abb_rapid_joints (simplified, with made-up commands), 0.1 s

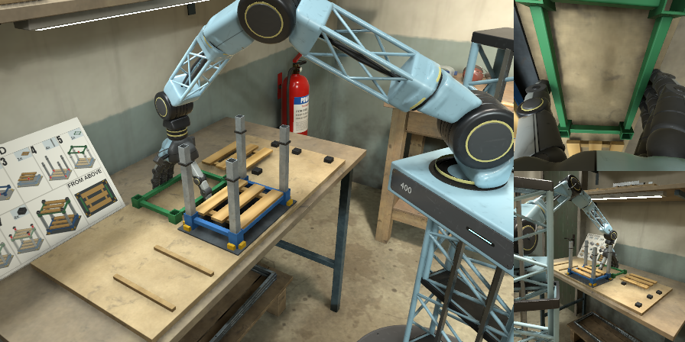R joints 29 56 -29 86 33 47 -12, 571 -568 41, 0 -1 -100, 53 -85 0, 152, tips 0 -96 173, 30 91 177, 0 91 177, -30 90 177. Torso joints 565. Base. Camera 831 584 718, -36 -81 -47, -91 41 -2
MoveAbsJ [29.1,55.9,-29.3,85.5,33.0,47.2,-12.4], v10, fine, tool0;
g_MoveTo 152.3;
Set_thumb [0.0,-96.5,173.0];
Set_index [30.3,91.5,176.6];
Set_middle [0.0,91.2,176.8];
Set_ring [-30.3,90.0,176.9];
Set_torso [564.6];
Set_base [0.0,0.0,0.0];

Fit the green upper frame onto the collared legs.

MoveAbsJ [29.2,56.0,-29.4,85.4,32.9,47.4,-12.3], v10, fine, tool0;
g_MoveTo 145.9;
Set_thumb [0.0,-68.3,182.6];
Set_index [30.3,78.9,181.2];
Set_middle [0.0,78.5,181.3];
Set_ring [-30.3,82.0,180.9];
